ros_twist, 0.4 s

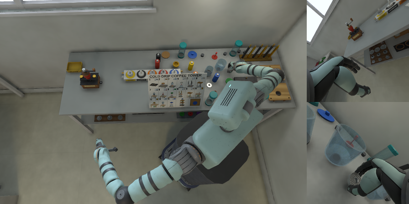R 281 -646 38, 0 0 -100, 73 -69 0, 34, tips 13 16 104, 18 62 105, 3 63 105. L 435 491 141, 0 0 -100, -99 13 0, 51, tips 13 -8 105, 18 -71 106, 4 -71 105. Base. Camera 28 403 1419, 30 -26 -92, -67 -75 -1

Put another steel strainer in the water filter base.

right_twist: {linear: {x: 0.023, y: 0.032, z: 0.228}, angular: {x: -0.01, y: 0.00, z: 0.13}}
right_gripper: {position: 0.019}
right_thumb: {thumb_x: 0.000, thumb_y: 0.013, thumb_z: -0.003}
right_index: {index_x: 0.001, index_y: -0.008, index_z: -0.002}
right_middle: {middle_x: 0.000, middle_y: -0.003, middle_z: 0.000}
left_twist: {linear: {x: 0.000, y: 0.000, z: 0.000}, angular: {x: 0.00, y: 0.00, z: 0.00}}
left_gripper: {position: 0.051}
left_thumb: {thumb_x: 0.000, thumb_y: 0.000, thumb_z: 0.000}
left_index: {index_x: 0.000, index_y: 0.000, index_z: 0.000}
left_middle: {middle_x: 0.000, middle_y: 0.000, middle_z: 0.000}
cmd_vel: {linear: {x: 0.000, y: 0.000}, angular: {z: 0.000}}
